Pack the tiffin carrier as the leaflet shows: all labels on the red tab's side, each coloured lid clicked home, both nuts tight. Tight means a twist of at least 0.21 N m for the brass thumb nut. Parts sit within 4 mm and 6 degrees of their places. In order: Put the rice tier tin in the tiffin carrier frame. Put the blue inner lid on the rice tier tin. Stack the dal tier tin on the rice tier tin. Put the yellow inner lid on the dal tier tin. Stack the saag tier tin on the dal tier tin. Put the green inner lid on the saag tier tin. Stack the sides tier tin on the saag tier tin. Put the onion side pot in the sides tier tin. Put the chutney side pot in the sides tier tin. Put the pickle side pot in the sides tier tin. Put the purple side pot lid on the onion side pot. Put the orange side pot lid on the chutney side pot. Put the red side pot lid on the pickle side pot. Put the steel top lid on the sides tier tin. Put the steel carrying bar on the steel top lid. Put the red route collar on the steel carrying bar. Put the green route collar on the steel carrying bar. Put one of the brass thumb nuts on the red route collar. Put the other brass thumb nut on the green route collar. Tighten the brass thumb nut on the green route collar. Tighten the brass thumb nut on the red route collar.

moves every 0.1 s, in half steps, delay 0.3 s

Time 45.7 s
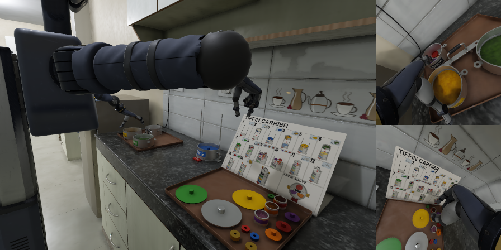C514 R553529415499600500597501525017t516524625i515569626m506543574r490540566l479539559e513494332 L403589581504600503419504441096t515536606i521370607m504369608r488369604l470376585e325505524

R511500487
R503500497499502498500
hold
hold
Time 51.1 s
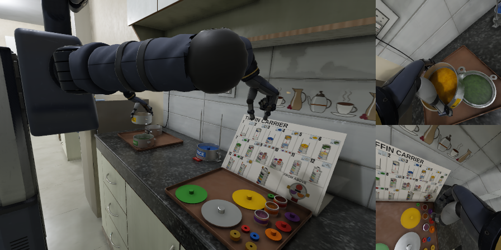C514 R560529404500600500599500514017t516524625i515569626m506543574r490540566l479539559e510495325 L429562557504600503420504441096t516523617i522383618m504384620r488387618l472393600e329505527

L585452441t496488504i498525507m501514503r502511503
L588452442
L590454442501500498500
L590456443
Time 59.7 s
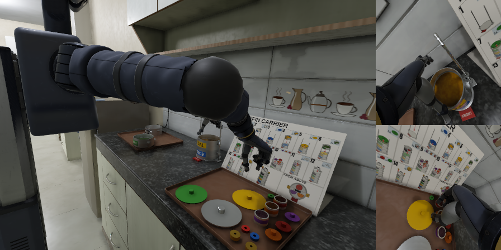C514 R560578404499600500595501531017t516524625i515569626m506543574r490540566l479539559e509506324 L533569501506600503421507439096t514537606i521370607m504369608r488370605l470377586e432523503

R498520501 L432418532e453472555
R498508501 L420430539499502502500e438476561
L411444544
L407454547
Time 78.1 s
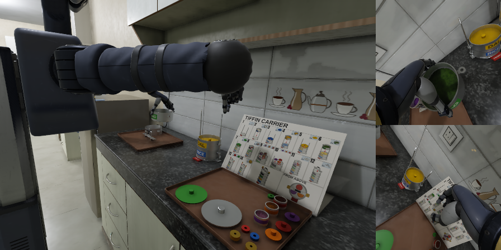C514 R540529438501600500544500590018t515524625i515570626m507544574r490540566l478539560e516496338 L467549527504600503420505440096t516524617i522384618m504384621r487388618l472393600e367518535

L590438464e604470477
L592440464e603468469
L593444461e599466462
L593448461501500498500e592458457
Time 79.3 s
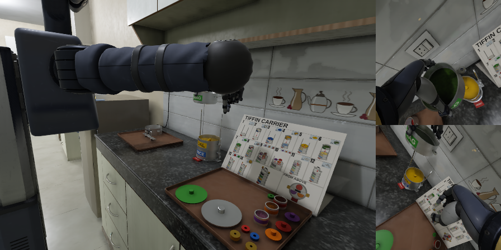C514 R540529438501600500544500590018t515524625i515570626m507544574r490540566l478539560e516496338 L528520504504600503421505439096t517525617i521384618m504385621r487388619l472393600e430499510

L499566504e493536506
L499542502e491520507
L498520499e499510502
Lt494487504m502513502r503511504e499502502
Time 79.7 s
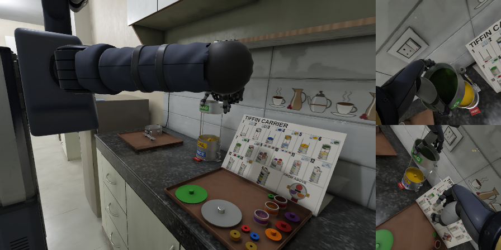C514 R540529438501600500544500590018t515524625i515570626m507544574r490540566l478539560e516496338 L534534501504600503421505439096t517525617i521384618m504385621r487388619l472393600e436504503

L499500498
hold
Lr503514504
hold
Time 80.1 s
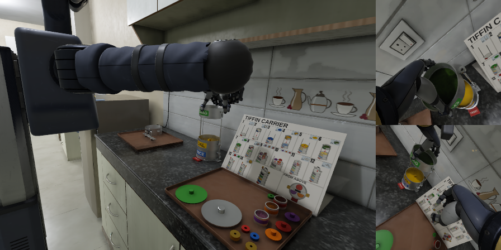C514 R540529438500600500544500590018t515524625i515570626m507544574r490540566l478539560e516496338 L534538501505600504421506439096t517524617i521384618m505385621r487388619l472393600e435507504

L498496499
hold
hold
L496502501
L497508503499500498500
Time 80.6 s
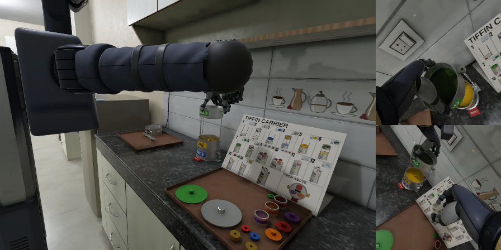C514 R540529438501600500544500590018t515524625i515570626m507544574r490540566l478539560e516496338 L534539501505600503421506439096t517524617i522384618m505385621r488388620l472393600e435507504

L496512501
L498512501
L500512500
L500510500
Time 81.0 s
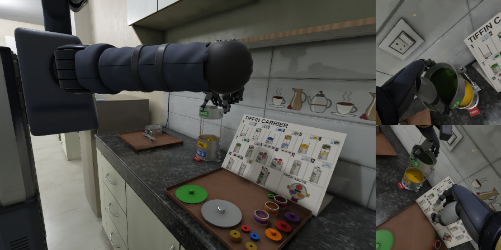C514 R540529438501600500544500590018t515524625i515570626m507544574r490540566l478539560e516496338 L534540502505600503421506439096t517524617i522384618m505385621r488388620l472393600e434508505

L498506499
Li498526507r503513504
hold
hold
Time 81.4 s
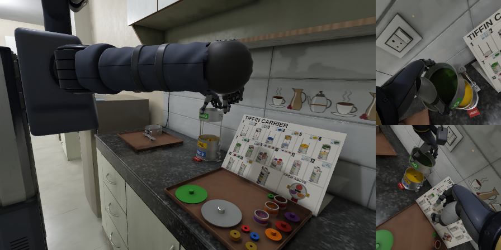C514 R540529438501600500544500590018t515524625i515570626m507544574r490540566l478539560e516496338 L534543502505600503421506439096t517524617i522384618m505385621r488388620l472393600e434509505

Li497526507r502512503
hold
L500506500
L500522500
L500548500
L500572500
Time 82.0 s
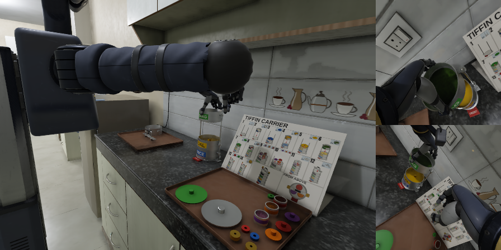C514 R540529438501600500544500590018t515524625i515570626m507544574r490540566l478539560e516496338 L534543502505600503421506439096t517524617i522384618m505385621r488388620l472393600e434510505

L499584498
L499578498
L499558498
L498538499e498510499
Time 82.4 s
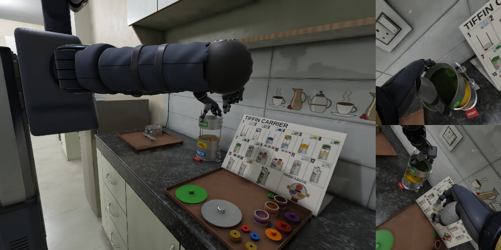C514 R540529438501600500544500590018t515524625i515570626m507544574r490540566l478539560e516496338 L534556502505600503421506439096t517524617i522384618m505385621r488388620l472393600e433515504

L498522499502500499500m501514503r503512503e498504501
L498514501
L500510500
hold
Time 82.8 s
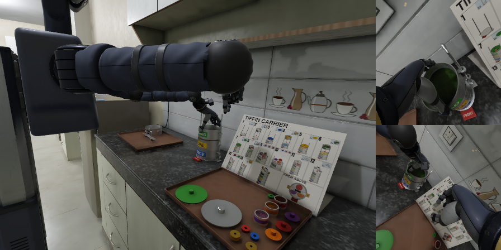C514 R540529438501600500544500590018t515524625i515570626m507544574r490540566l478539560e516496338 L534568502505600503421506439096t517524617i522384618m505385621r488388620l472393600e432521503

hold
hold
R498506499500494500500 L498502501t498493504i499513505m500507502r502506502
R492514494500486500500 L498500501t501500500i500500501m500500501r500500501
R481534485500478500500 Lt501501499i500499499m500499499r500498499l500498499
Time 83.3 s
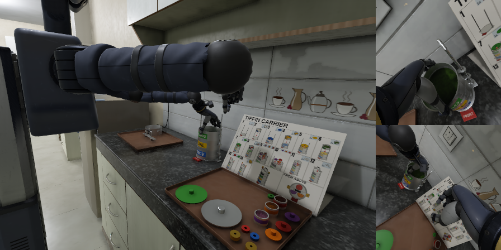C514 R540529438501600500544500590018t515524625i515570626m507544574r490540566l478539560e516496338 L534569502505600504421507439096t517524617i522384618m505385621r488388620l472393600e432522502

R472558475500472500500e488518466 L499500498t499500499i500498498m500498498r500498498l500497498
R463578465501466502500e482518457 Lt499503498i499498498m500497497r500497497l500496497
R456588461501464502500 L500496500t499506495i499494494m500494493r500491493l500492494
R454592461500466500500 L500484500t495510489i499489489m500489488r501482484l497483484
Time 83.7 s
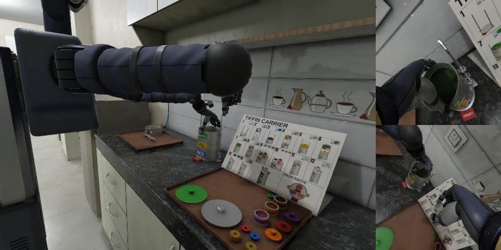C514 R538532436501600500535500594018t515524625i515570626m507544574r490540566l478539560e515497336 L534569502505600504421506439096t518526616i522381617m505383621r487386619l471393600e432522502

R454592461500466500500 L499464502t496508490i500491492m499489490r500486488
R454592461500466500500 L493438506t498504495i500495496m499493495r500493493l498491490
R453592459501468502500 L483418513t501500500m499498499r500499499
R453592459501468502500 L464416529i500501500
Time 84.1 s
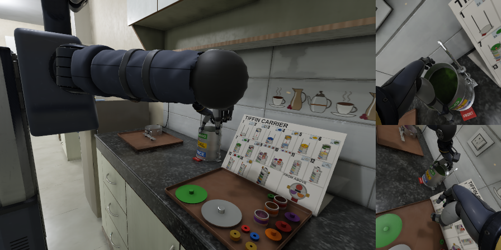C514 R529550428501600500511500599018t515524625i515570626m507544574r490540566l478539560e511502327 L534568502505600504421507439096t517533610i521375611m505376613r488376611l471384594e432522503

R454592461500466500500 L444424545e456468558
R452592464500464500500 L431436557r500501501
R454588463500464500500 L424446561499502502500
R459580466500466500500 L420456564
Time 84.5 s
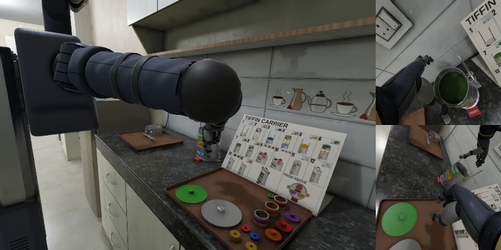C514 R520570420500600500487500599018t515524625i515570626m507544574r490540566l478539560e507507321 L530553505506600504421507439096t515537606i521370607m504369608r488369604l469376585e430516508

R467566472500470500500 L418462565
R478542481500476500500e504508507 L417468565e420488549
R489518491500484500500 L415472568
R498504499 L413474568
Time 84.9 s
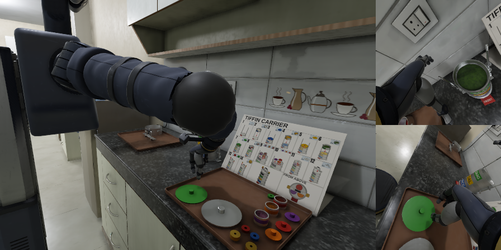C514 R510589412500600500462500592018t515524625i515570626m507544574r490540566l478539560e505511320 L515541517505600504420507440096t515536606i521371607m504369608r488369605l469376585e416512521

R498502501 L413478568499502502500
R500500500500498500500 L415478568
L417480565
L420484562499500502500e419488516
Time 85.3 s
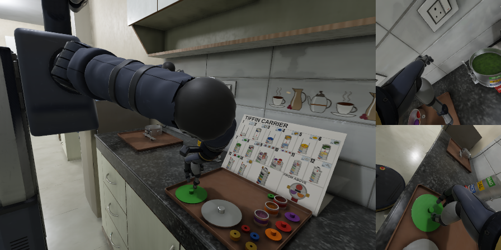C514 R507595410500600500451500587018t515524625i515570626m507544574r490540566l478539560e506512321 L497534531505600504420506440096t515536606i521371607m504369608r488370605l469376585e398510531

L427488558e429486512
L446492544
L466494528
L485498513
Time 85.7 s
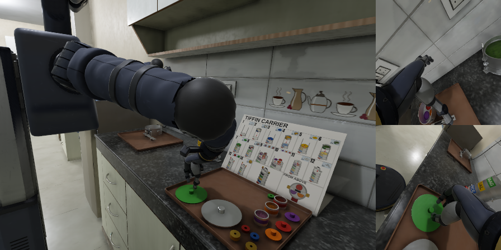C514 R507595409500600500450500586018t515524625i515570626m507544574r490540566l478539560e506513321 L479530545504600503420505441096t515536606i521371607m504369608r488370605l469376585e381509536

hold
hold
hold
R499516498
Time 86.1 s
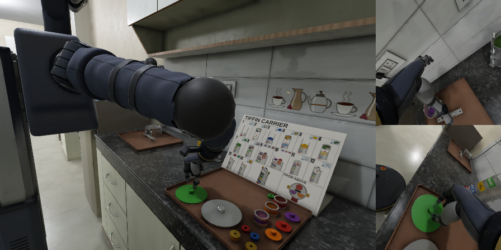C514 R507595410500600500450500586018t515524625i515570626m507544574r490540566l478539560e506513321 L471529552504600503420505441096t515536606i521371607m504369608r488370605l469376585e373508537

R499532496
R499536496
R500528500
R500516500
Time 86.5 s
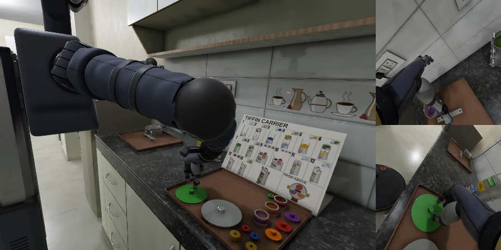C514 R507596409500600500450500587018t515524625i515570626m507544574r490540566l478539560e506513321 L471529552504600503420505441096t515536606i521371607m504369608r488370605l469376585e373508537

R500506500
hold
hold
R500504500t500506500i500494500
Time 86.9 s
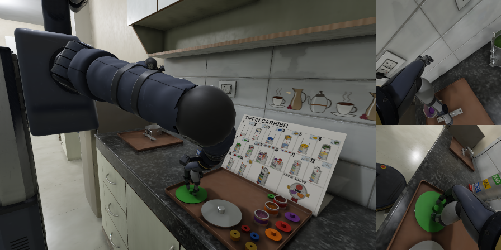C514 R507602409500600500450500586018t515524625i515570626m507544574r490540566l478539560e507516323 L471529552503600503420505441096t515536606i521371607m504369608r488370605l469376585e373508537

R500506500
Rt500506500i500494500
Rt499505500i500493500
Rt500505500i501493500
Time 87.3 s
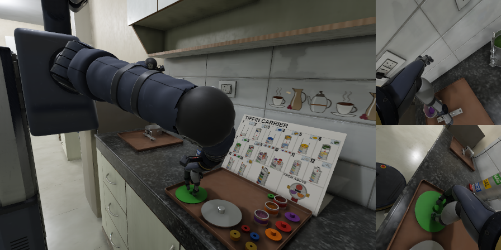C514 R507603409500600500450500586014t515527625i515567626m507544574r490540566l478539560e507516323 L471529552504600503420505441096t515536606i521371607m504369608r488370605l469376585e373508537

Rt500500499i501492499
Rt500500499i501490499
Rt500503499i500495499
Rt501517496i502487496m500500498r500500499l501500499
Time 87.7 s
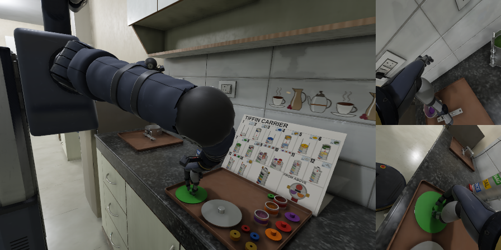C514 R507603409500600501450499586007t515531625i515562627m507544574r490540566l478539560e507516323 L471529552504600503420505441096t515536606i521371607m504369608r488370605l469376585e373508537

Rt503529490i504478490m500500497r500500497l501500497
Rt504535485i506471484m500500497 L500498500
Ri505470484m500500497r500500497l501500497
R498500501i504469484m500500497r500500497l501501497
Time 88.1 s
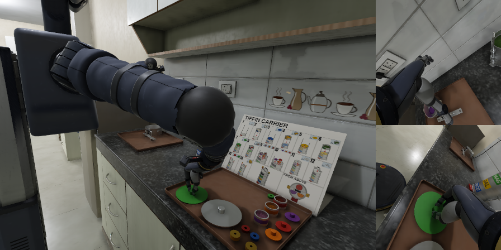C514 R507603409500600501450499587006t515531625i516558626m507544573r490540565l479539559e507516323 L471529552504600503420505441096t515536606i521371607m504369608r488370605l469376585e373508537

R500486500t504533486i505470485m500500497
R501466502500502500500m500500497r500500497l500500498
R502438508499508498500i506469484m500500497l500500498
R505416517499516498500t505532486m500500497r500501497l500500498
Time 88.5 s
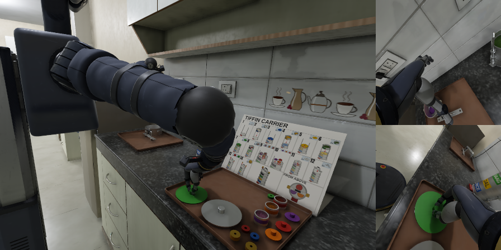C514 R507602409500600500450500587004t515533624i516558626m507544569r490540561l479540555e507516323 L471529552504600503420505441096t515536606i521371607m504369608r488370605l469376585e373508537

R510408537498524501500
R516410558501528502500m500500497l500501498
R520416571500530500500e523480531
R522422577500530500500m500501498r500501499e528482540
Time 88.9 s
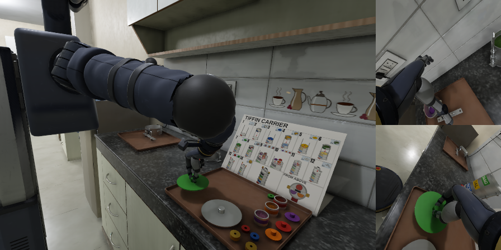C514 R508588412501600500457500590004t515533624i516558626m507544566r490541558l479540553e506511320 L471529552504600503420505441096t515536606i521371607m504369608r488370605l469376585e373508537

R522424579500530500500
R521426581500530500500
R521428583500530500500r499501499l500501500
R524432585500530500500
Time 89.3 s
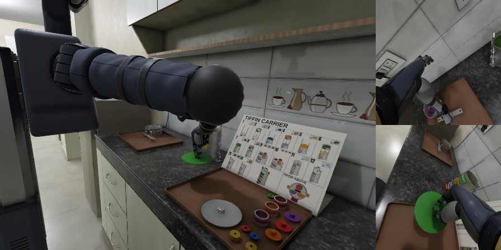C514 R512571427500600500478500597004t515533624i516558626m507545563r490542557l478541551e510508325 L471529552503600503420504441096t515536606i521371607m504369608r488370605l469376585e373508537

R524434587500530500500
R525434589502530499500
R525436589502530499500
R525438589500530500500
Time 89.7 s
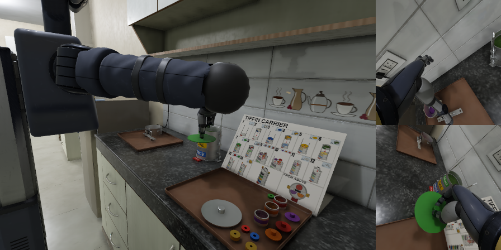C514 R517556445500600500500500600004t515533624i516558626m507545563r490543556l478542551e516505339 L471529552504600503420505441096t515536606i521371607m504369608r488370605l469376585e373508537

R524440591499532498500e509468591
R526442592501532498500e502462597
R527448594501532498500
R527452594500534500500
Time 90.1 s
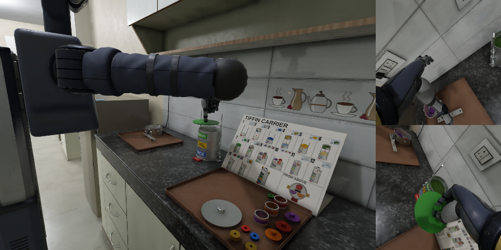C514 R523542464500600500522500598004t515533624i516558626m507545563r489543556l478542551e521501358 L471529552504600503420505441096t515536606i521371607m504369608r488370605l469376585e373508537

R527458596500536500500
R527468594501536498500
R522486585501536498500
R520506571501534498500
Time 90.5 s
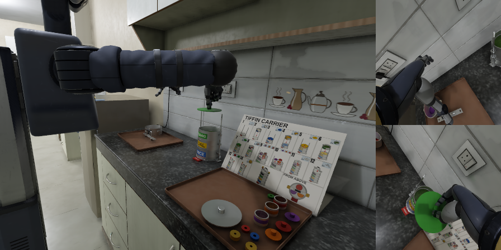C514 R529531484499600500545500589004t515533624i516558626m507545563r489543556l478542551e520494379 L471529552504600503420505441096t515536606i521371607m504369608r488370605l469376585e373508537

R515540546499528498500e475506557
R509566524499518498500e486518531
R504584507501510498500
R502590499
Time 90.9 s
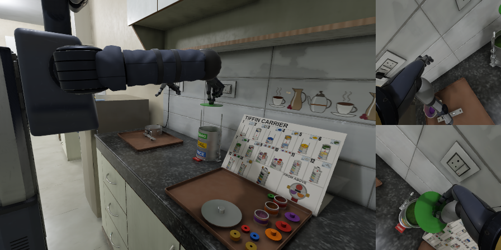C514 R533529501500600500566500575004t515533624i516558626m507545563r489543556l478542551e513490400 L470529552504600503420505441096t515536606i521371607m504369608r488370605l469376585e373508537

R501592498500500500500
R500584500
R498564501
R499542498
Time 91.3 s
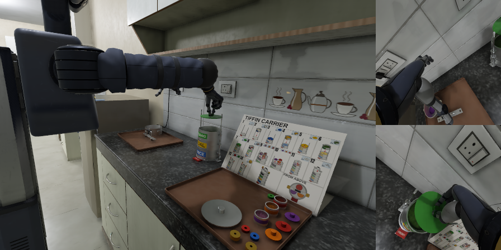C514 R534547503501600500571499571004t515533624i516558626m507545563r489543556l478542551e512497404 L471529552504600503420505441096t515536606i521371607m504369608r488370605l469376585e373508537

R499520498
R501510498
hold
R500500500
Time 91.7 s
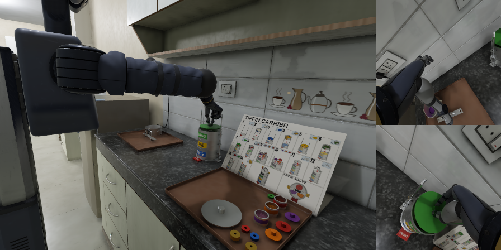C514 R534560503501600500571500571004t515533624i516558626m507545563r489543556l478542551e511504405 L471529552504600503420505441096t515536606i521371607m504369608r488370605l469376585e373508537

hold
hold
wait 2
R499502498503500503500
R499508498504500505500
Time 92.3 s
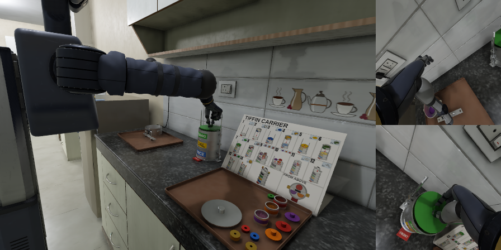C514 R534560503501600500571500571004t515533624i516558626m507545563r489543556l478542551e511505405 L471529552504600503420505441096t515536606i521371607m504369608r488370605l469376585e373508537

R499520498e500508500
R498530501e497508505
R498530501
R500524500
R500518500
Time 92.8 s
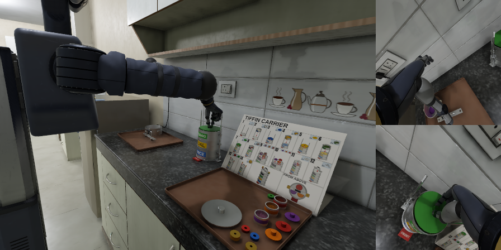C514 R534562503498600502571500571004t515533624i516558626m507545563r489543556l478542551e511506404 L471529552504600503420505441096t515536606i521371607m504369608r488370605l469376585e373508537

R499518498
R499520498
R500524500
R500526500
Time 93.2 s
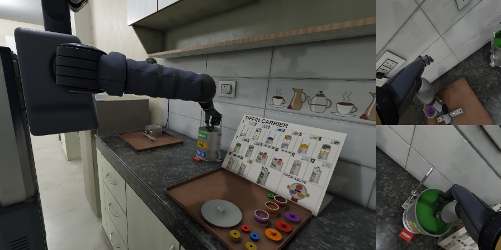C514 R534567503498600502571500571005t515532624i516558626m507545563r489543556l478542551e511508404 L471529552504600503420505441096t515536606i521371607m504369608r488370605l469376585e373508537

hold
hold
R500516500
R500508500
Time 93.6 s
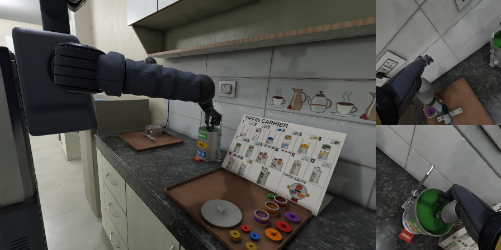C514 R534568503499600503571499571004t515532624i516558626m507545563r489543556l478542551e511509405 L470529552504600503420505441096t515536606i521371607m504369608r488370605l469376585e373508537

R500500500
R500494500
R500492500
hold
hold
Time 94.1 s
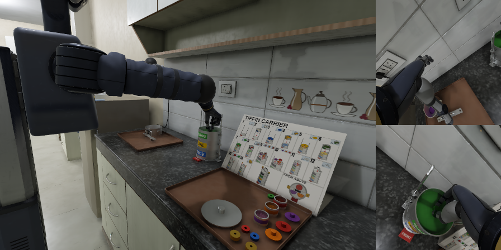C514 R534568503499600502571500571005t515532624i516558626m507545563r489543556l478542551e511509404 L471529552504600503420505441096t515536606i521371607m504369608r488370605l469376585e373508537

hold
hold
hold
R500498500t502517495i503483494 L492512508
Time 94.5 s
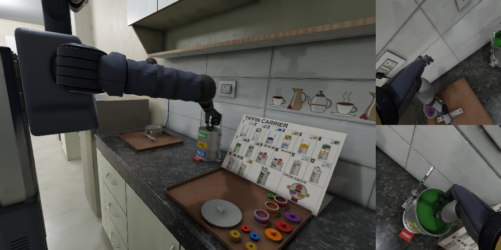C514 R534567503498600501571500571005t515532624i516558626m507545563r489543556l478542551e511509404 L471529552503600503420504441096t515536606i521371607m504369608r488370605l469376585e373508537

R500500500t500501500i500500501 L485526521
Rt500499500i500501500 L474544541
R500498500t500498499i500502499 L466558555
R499484498t500497499i499503499 L460568563
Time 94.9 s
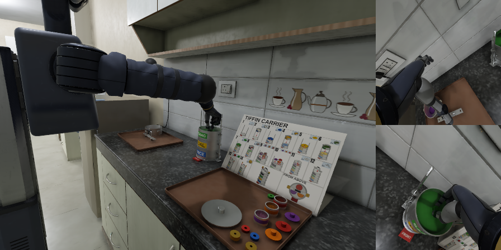C514 R534567503498600502571500571005t515532625i516558626m507545563r489543556l478542551e511508404 L470531553503600503420504441096t515536606i521371607m504369608r488370605l469376585e372508537

R499464498t500494499i499509499m500500502r500499502l500499501 L458572566
R499436496500502500500t500494500i499509500m500498506r501497503l500500503 L457574568
R502412493501504502500t500497500i500506500m500499504r500498506l500499503e507454490 L456574566
R507400479503508503500m499499506r500499504l501498506e514446477 L456574566
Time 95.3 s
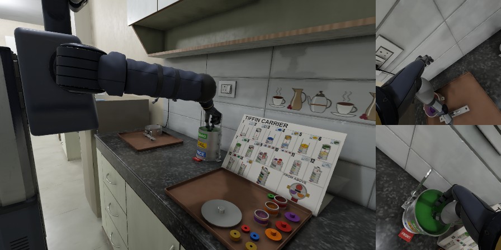C514 R534565503498600502571500571011t515528624i515562626m507545563r489543556l478542551e511508404 L463543565503600503420504441096t515536606i521371607m504369608r488370605l469376585e365512536

R512400463505512503500t500501500m499500505r500500503e518448462 L457574568
R519410441507516504500m500500505r500500502l500500503e524456443 L457574568
R526424422507518504500m500500502r500500502l500500502 L458574566
R532442408508518506500i500499500m500500502r500500502 L458574566e505518496
